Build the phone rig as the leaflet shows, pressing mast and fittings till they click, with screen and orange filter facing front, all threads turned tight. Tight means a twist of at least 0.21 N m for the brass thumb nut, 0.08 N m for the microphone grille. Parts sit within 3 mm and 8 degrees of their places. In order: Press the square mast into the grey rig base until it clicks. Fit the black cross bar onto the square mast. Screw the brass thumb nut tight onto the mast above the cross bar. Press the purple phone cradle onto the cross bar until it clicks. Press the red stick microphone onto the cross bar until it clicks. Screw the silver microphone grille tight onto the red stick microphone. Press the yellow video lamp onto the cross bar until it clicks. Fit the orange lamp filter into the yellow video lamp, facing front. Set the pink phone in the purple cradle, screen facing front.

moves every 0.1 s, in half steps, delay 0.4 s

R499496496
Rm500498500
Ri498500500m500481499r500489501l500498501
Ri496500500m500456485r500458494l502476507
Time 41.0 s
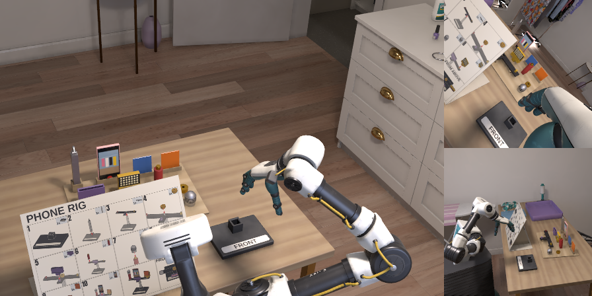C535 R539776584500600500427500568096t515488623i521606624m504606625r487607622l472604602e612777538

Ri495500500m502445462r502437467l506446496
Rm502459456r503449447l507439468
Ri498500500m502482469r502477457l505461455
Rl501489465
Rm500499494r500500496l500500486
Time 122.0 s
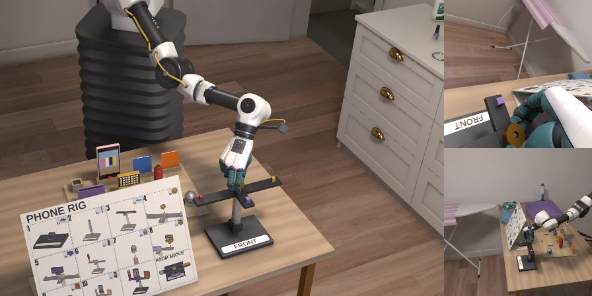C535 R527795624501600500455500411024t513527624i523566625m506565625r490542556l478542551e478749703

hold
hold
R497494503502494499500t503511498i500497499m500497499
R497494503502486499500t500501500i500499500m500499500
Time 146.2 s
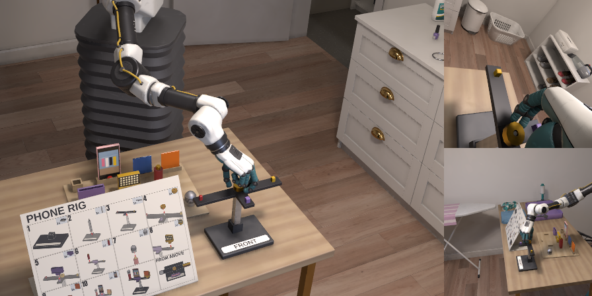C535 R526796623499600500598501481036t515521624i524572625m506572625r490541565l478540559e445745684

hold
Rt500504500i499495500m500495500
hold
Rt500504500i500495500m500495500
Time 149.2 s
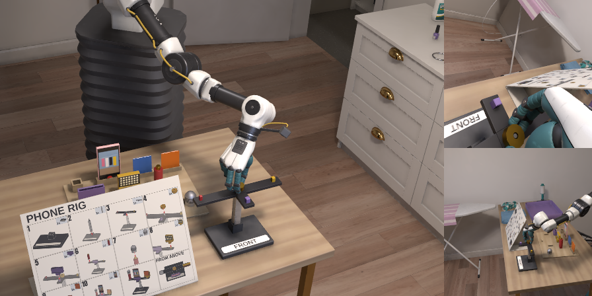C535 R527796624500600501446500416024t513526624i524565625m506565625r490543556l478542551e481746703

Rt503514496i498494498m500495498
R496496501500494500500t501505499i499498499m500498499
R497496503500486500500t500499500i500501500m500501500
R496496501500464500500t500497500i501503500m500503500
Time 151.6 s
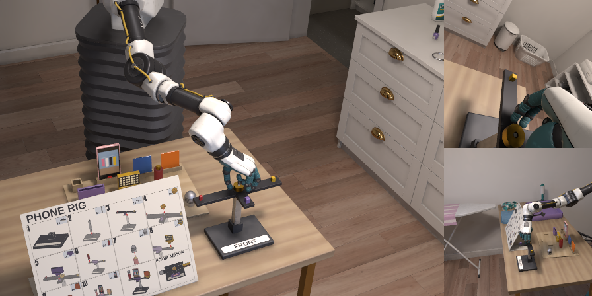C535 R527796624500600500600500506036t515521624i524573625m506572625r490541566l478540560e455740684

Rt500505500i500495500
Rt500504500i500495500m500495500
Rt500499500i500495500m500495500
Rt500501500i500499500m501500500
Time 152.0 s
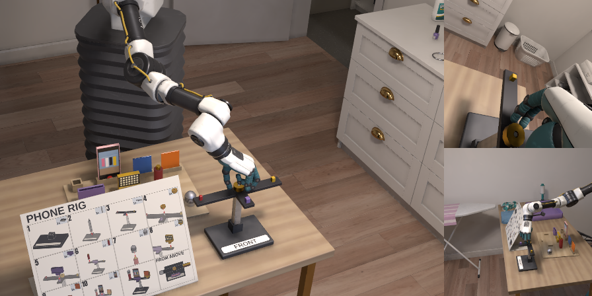C535 R527796624500600500600500506033t515523624i524571625m506571625r490541566l478540560e455740683

Rt501507498i499497499m500498499l501500499
Rt501515496i499495498m500496497r500500497l501500498
R497496503500502500500t502519495i499491498m500492497l501500497
R497494503500522500500r500500497
R497494503498548501500t501516496i499491498r500500497l501500498
R497494503498564501500l500500498
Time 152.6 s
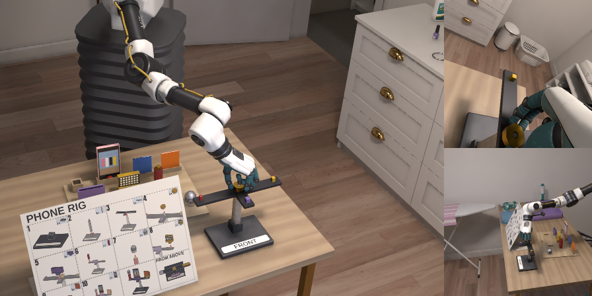C535 R527796624500600500600500506027t515525625i524567626m506567625r490541566l478540559e455740683

R497496503499568498500i498491497r500500497l500500498
R499496503499572498500
R499496503500578500500r500501497l500501498
R499496503500582500500
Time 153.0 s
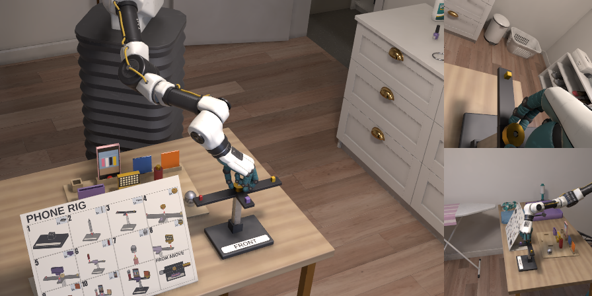C535 R527796623499600500599501489024t515527624i524567626m507566625r490540562l479540556e449743684

R498496501500588500500
R498496501500594500500t503516495r500501498l500501498
R498494501498594501500
R498494501499596503500
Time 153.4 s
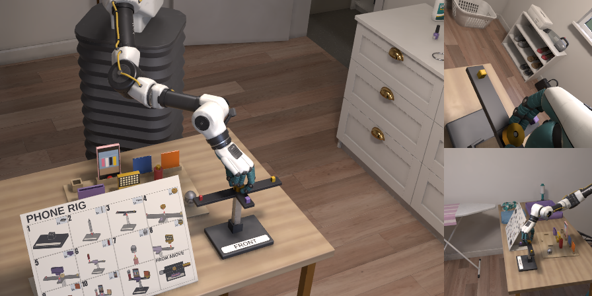C535 R527796624500600500581500441024t515527624i524566625m507566625r490540559l479540554e443750687

R498496501499596503500r500501499
R496494501499596503500
R496494501498586501500
R496494501498572501500
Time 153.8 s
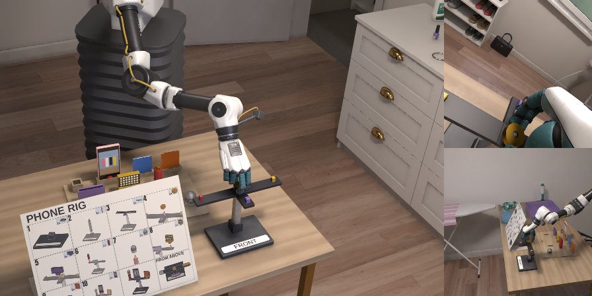C535 R526796624501600501528501404024t515527624i524566625m507566625r490542557l478541552e454757695

R496494501499548503500
R496494501501520502500
R496494501500504500500
hold
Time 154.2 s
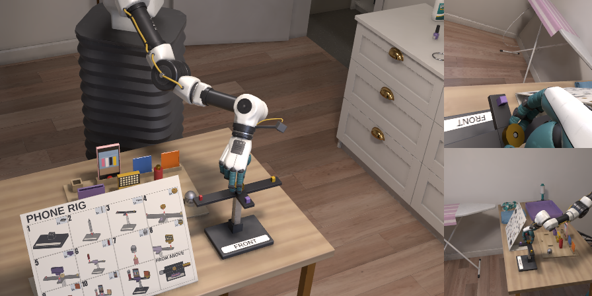C535 R527796624500600500462501407024t515526624i524565625m507565625r490542556l478542551e475751702

Ri499494499m499495498
R496494501500496500500t502508498i499497499m500497499
R496494501500490500500t500499500i500500499m501500500
R496494501500474500500t500497500i500502500m501502500
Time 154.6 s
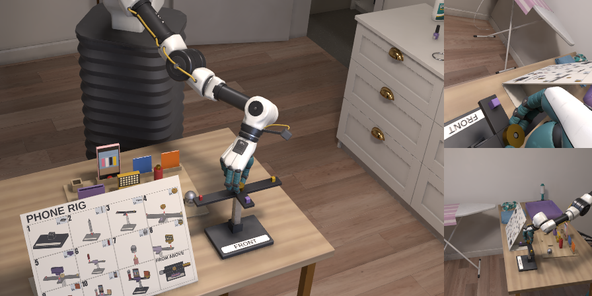C535 R527796624500600501443500418024t514526624i524565625m507565625r490543556l478542551e484743703

R496494501499454498500t500496500i500504500m500505500
R497496503499434498500
R496496501500412500500i500503500
R499498503500396500500i500502500m500502500r500500501l500500501
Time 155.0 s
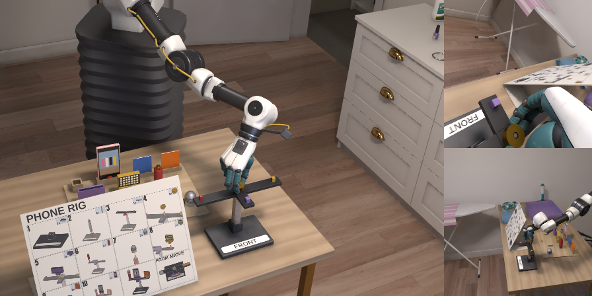C535 R527796624499600500446500416026t515524624i524566625m507565625r490543556l478542551e483745703

R500496504502390499500t500501500i500502500m500502500r500500503
R500496504502390499500r500499504l501497503
R501494504501396497500i500501500r500497504l501498505
R501496504501406497500r500498504l500499503
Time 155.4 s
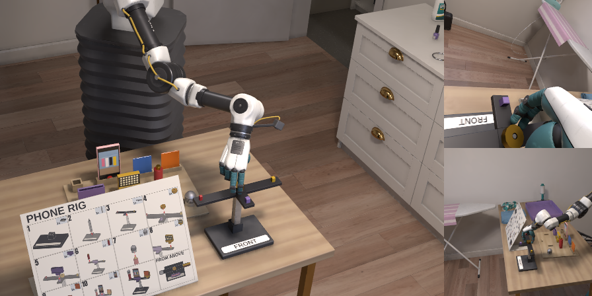C535 R526796623499600500488500401034t514521624i524569625m507570625r490543556l478542551e467755700

R501496504501414497500i500501500r500498504l500500502
R500496504501422497500r500500502l500500502
R499494503501426497500r500500502
R499494503501430497500r500500502
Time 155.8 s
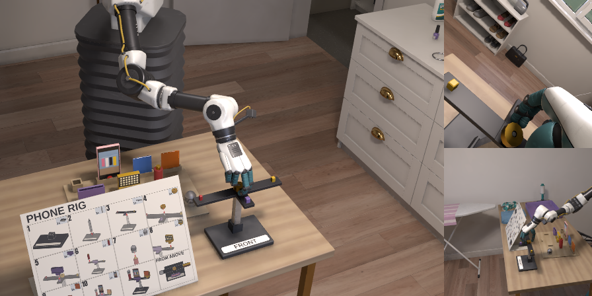C535 R526796623499600500561501421035t515521624i524571625m507572625r490541560l479539554e447754690

R501496502500432500500r500500502l501500502
R500496504500442500500
R500496506501466497500r500501501
R498494505
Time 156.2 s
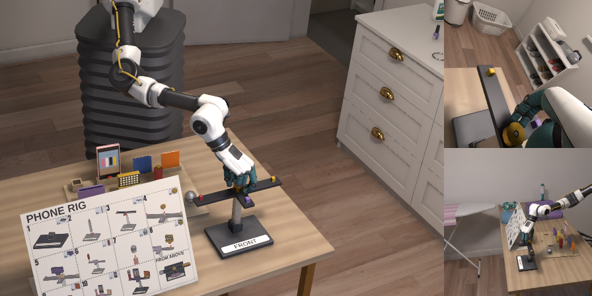C535 R526796624499600500595501467036t515522624i524572625m507572625r490540564l478539557e444746685

hold
hold
hold
Rt500503500i500498500m500497500
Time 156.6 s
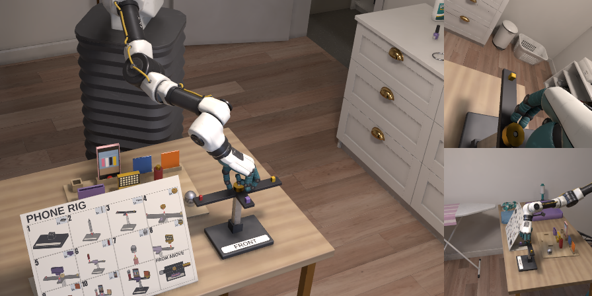C535 R527796623500600500600500506036t515522624i524572625m507572625r490540566l479539559e455740683

Rt500504500i500496500m500496500
Rt500504500m500496500
Rt500504500i500496500m500496500
Rt500499500i500496500m500496500
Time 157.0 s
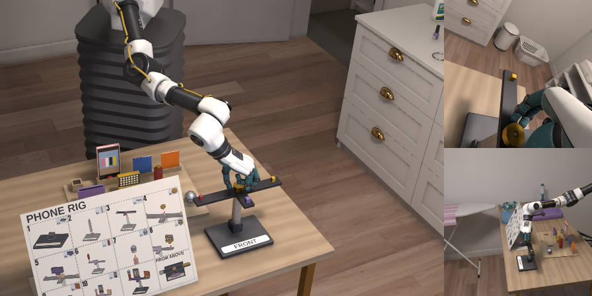C535 R527796624500600501600500506035t515522624i524572625m507572625r490540566l479539559e455740683

Rm500501500
Rt501505499i500499500m499498499r500500499
Rt501513498i499496499m499495498r500500497l500500498
Rt501514497m500494498
R497496503498522501500t501509498m500496499r500500497l501500497
R499496503499548503500t501510497i499495498m500495498r500500497
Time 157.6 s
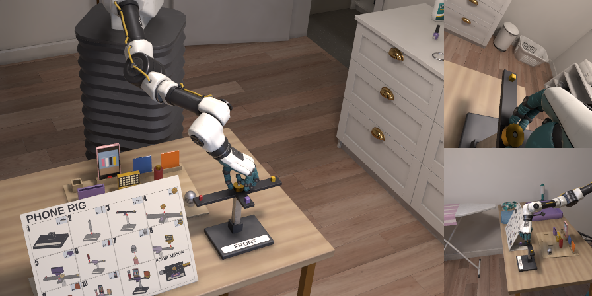C535 R527796623500600500600500506029t515524624i524567625m507568625r490540566l479539559e455740683

R497496503500566500500t501511497i499494498l501500498
R497496503499570498500t501512497m500495498r500500497l500500498
R499496503499572498500l500500498
R499496503500576500500t501512497i499493498m500494498r500500497l500500498
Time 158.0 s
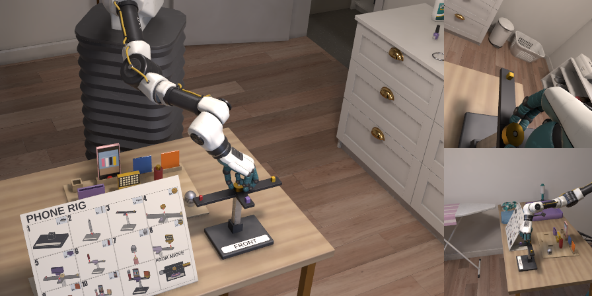C535 R527796623499600500600501495025t515527624i524567625m506567625r490540563l479539557e453741683

R499496503500582500500t501513496l500501498
R501496502500588500500t501515496i499492498r499501498l500501498
R501496502498592501500m500494498
R498496501498596501500r499501499l500501499
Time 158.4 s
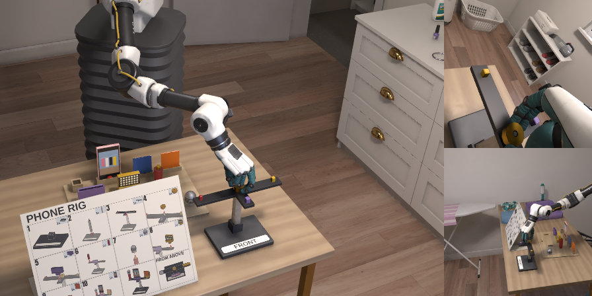C535 R526796623500600500585500447025t515527624i524567625m506566624r491540560l479539554e443748685

R498496501499598503500t502515496r500501499l500501499
R498496501499596503500
R498496501501596502500
R496496501501584502500t503516496i498494499r500502499
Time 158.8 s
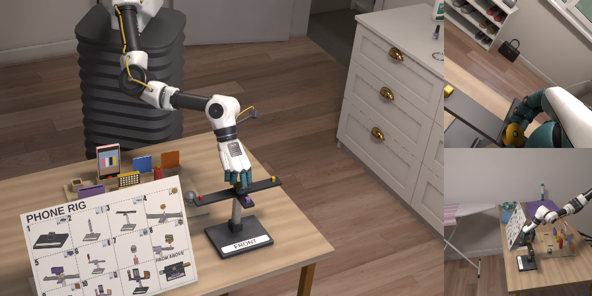C535 R526796624500600500536500407025t514527624i524567625m506566624r490541557l479541552e449755693

R496496500499570503500
R496494501498548501500
hold
R494496502500506500500
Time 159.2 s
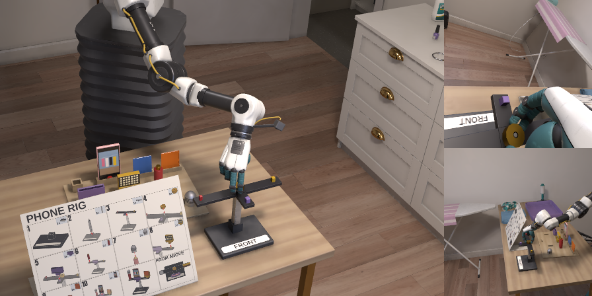C535 R527796624501600501469501405024t513526624i524566624m506566624r490541557l478541551e471754701

hold
Rt505516496i499495499
R496496501501496502500t502508498i500498499m500498499
R496496501501490502500t499500500i500500499m500501500
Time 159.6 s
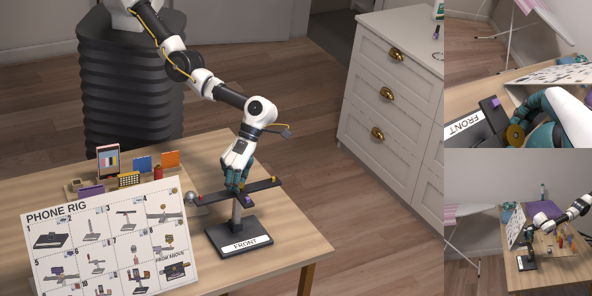C535 R527796624500600500444500417025t513526624i523565625m506565624r490543556l478541551e483744703

R496496501500474500500t499498500i500502500m500502500
R496496500502452499500t499496500i500504500m500504500
R496496501502432499500
R496496501500412500500t500498500
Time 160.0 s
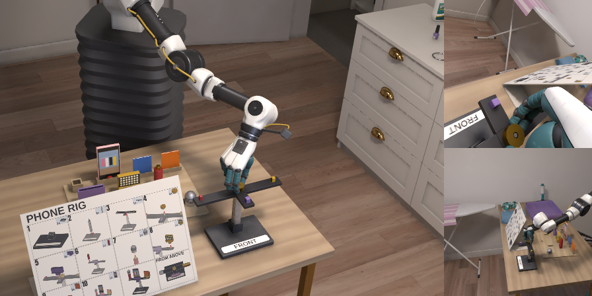C535 R527796624500600500445500417026t514525624i523566625m506566624r490543556l478541551e484744703

R497496503500396500500
R499496503502388499500t501500500i500501500m500501500r500498504l500500502
R500496504502388499500t502500500m500502500r500499504l500499503
R500496504501396497500i500502500r500497505l501497504
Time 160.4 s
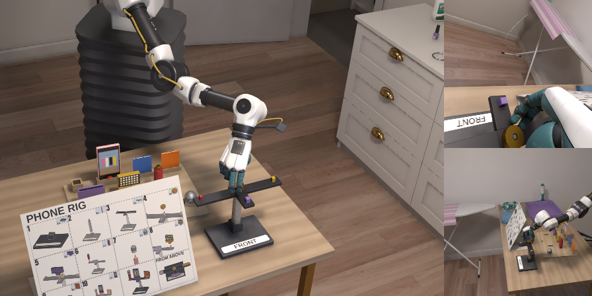C535 R526796623500600500479500402034t513521624i524570625m506570624r490543556l478541551e472753701

R501496504501404497500i500501501m500501501r500499505l501498505
R501494502501414497500m500501501r500499505l500500503
R501494502501422497500r500501503l500500503
R499494503502428499500r500500502
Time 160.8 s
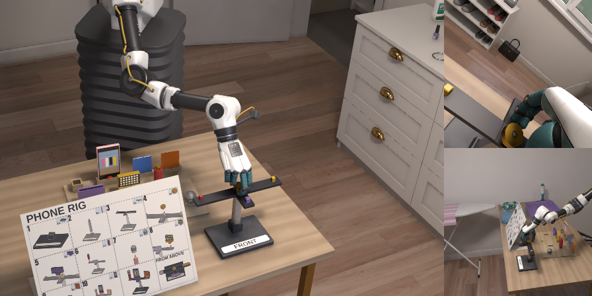C535 R526796623499600500554501416035t514521624i524571625m506571624r490542559l478541553e450755693

R499494503502430499500
R499496503499430498500r500500501l500500501
R500496504499442498500
R500494506499466498500
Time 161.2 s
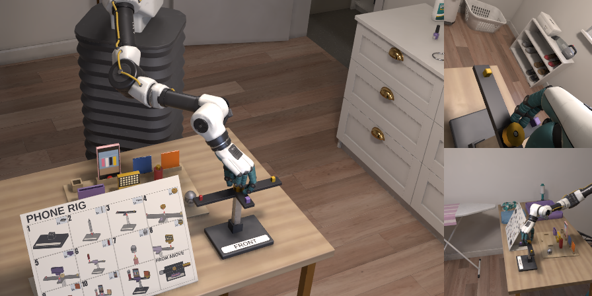C535 R527796624499600500592501461036t515521624i524572626m506572625r490541565l479539558e443748685

R500494504
hold
hold
Rt500505500i500494500m500495500
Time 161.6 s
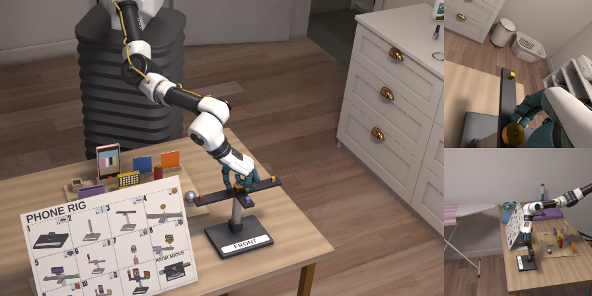C535 R527796623500600500600500505036t515521624i524572626m506572625r490541566l478539559e453741684

hold
Ri500493500m500495500
Rt500504500i500498499m500495499
Rt500499500m500495500
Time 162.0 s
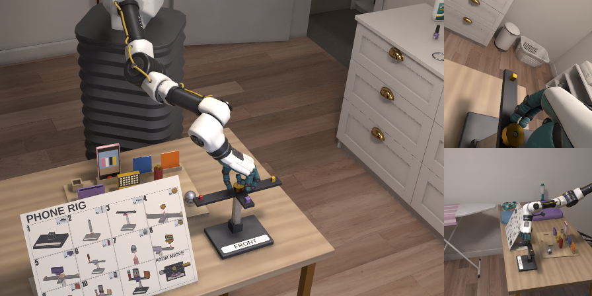C535 R527796623500600500600500507036t515521624i524572626m506572625r490541566l478539559e455740683

Rt501501500i500496499m500499500
Rt501508499i499493499m500497499r500500499l501500499
Rt501514497i499491498m500495497r500500497l501500497
R495496504501510502500t501513497i499492498
R495496504501536502500t501513497i499491498m500494498r500500497l501500497
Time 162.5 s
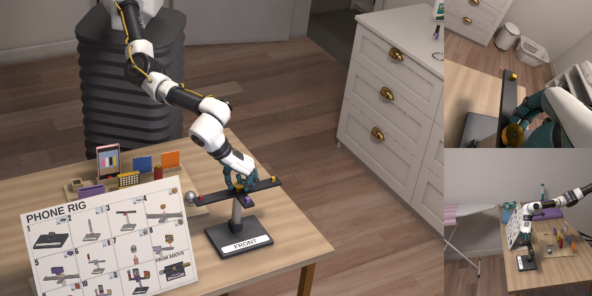C535 R527796623500600500600500507028t515524624i524567625m506566626r490541566l478539559e455740684

R497496503500558500500t502512497r500500497l501500498
R495496504499568498500t503514497i498490498m499493498l500500498
R497496503499570498500t503516496i498489497r500500497l500500498
R497496503500572500500t503517495i498488497m500492497l500500498
R500496504500576500500r499500497l500501498
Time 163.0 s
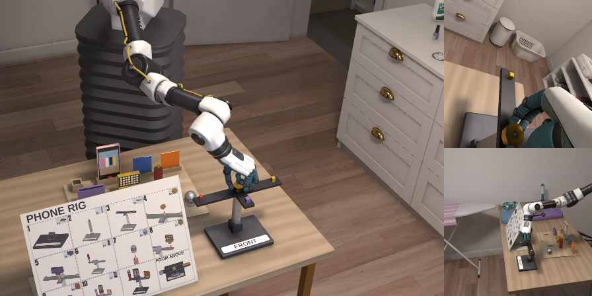C535 R527796623499600500600501496025t514526624i524566626m506565625r490540563l479539556e452742684

R500496504500584500500t503512497i498490497m500495498
R499496503500590500500t503514497i498489497m500494498r500501498l500501499
R499496503498594501500t503516496i497488497l500501499
R499496503499596503500t503518495m500493498
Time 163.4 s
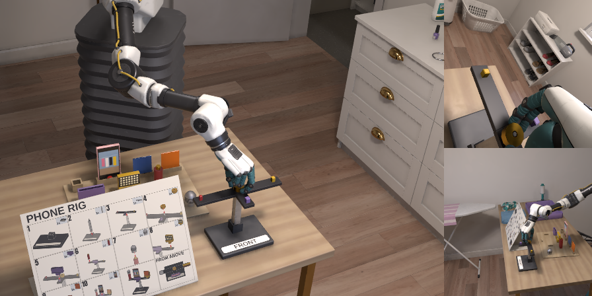C535 R526796623500600500586500448024t514527624i525566626m506565625r491540559l479539554e443749686

R499496503501596502500r500501499l500501499
R499496503501596502500m499494498
R499496503499594503500r499501499
R499496503499580503500
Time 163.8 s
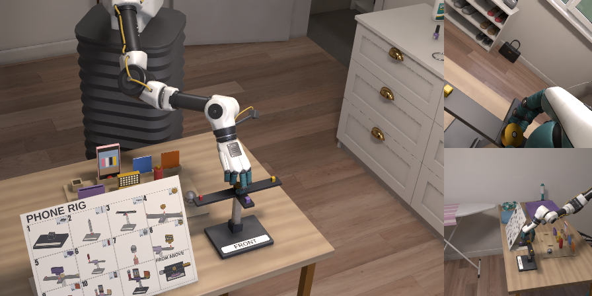C535 R526796623501600500538500407024t514526624i525565626m506564625r490541557l479540552e451756694

R499496503500564500500
R499496503500538500500
hold
hold
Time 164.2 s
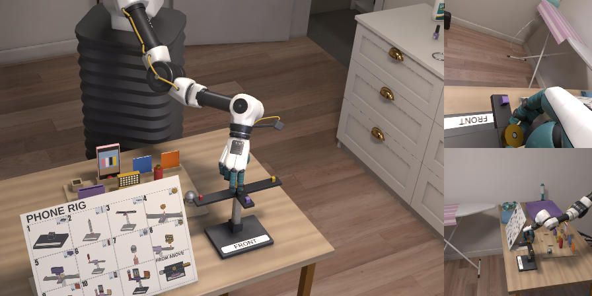C535 R526796623500600500470500405024t514525624i524564626m506563625r490542556l478541551e473753702

Rt506519495i499490497m501496498r500501500
Rt505514497i499493498
R498496501502494499500t501505499i500498499m500499499
R498496501502484499500t500499500i499501500m499501500r500499500
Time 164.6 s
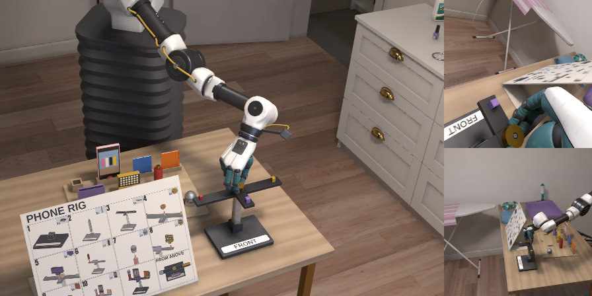C535 R526796624500600500443500418024t513525624i524564626m505563625r490542556l478541551e484743703

R498496501500464500500t499497500i499503500m499503500
R499496503500444500500t500496500i500505500m500505500
R497496503502422499500t501495499i500508499m501508500r500498503l500500503
R497496503502402499500t502497500r500499506l500499503
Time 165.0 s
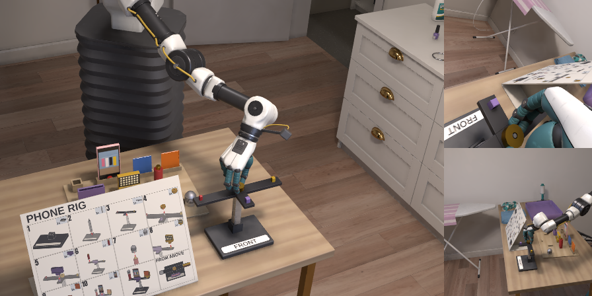C535 R526796624500600500444500417025t513524624i524564626m506564625r490543556l478541551e484744703

R497496503500390500500t502501500i500503500l501498506
R500494504500388500500m500501500r500500503l500499503
R501494504502394499500r500500502l500500503
R501496504501402497500t500501500r500500502l500500502
